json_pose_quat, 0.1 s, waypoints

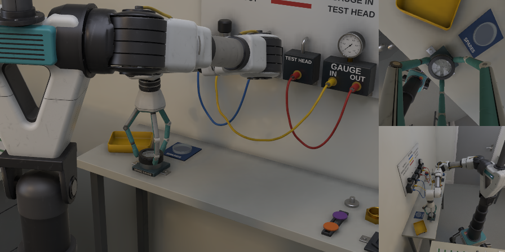R 528 -122 43, 0 0 -100, -8 -100 0, 70, tips 0 -41 200, 36 20 199, -36 21 199. Base. Camera -1067 -453 841, 91 13 -40, 14 -99 0
{"arm": {"position": [0.528, -0.122, 0.043], "rotation": [0.001, -0.999, 0.041, -0.001], "gripper": 0.070, "thumb": [0.000, -0.041, 0.200], "index": [0.036, 0.020, 0.199], "middle": [-0.036, 0.021, 0.199]}, "base": [0.000, 0.000, 0.000]}

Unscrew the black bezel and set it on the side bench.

{"arm": {"position": [0.528, -0.123, 0.044], "rotation": [-0.002, -0.967, -0.256, -0.001], "gripper": 0.049, "thumb": [0.000, -0.004, 0.189], "index": [-0.008, -0.005, 0.184], "middle": [0.009, -0.005, 0.184]}, "base": [0.000, -0.001, 0.000]}
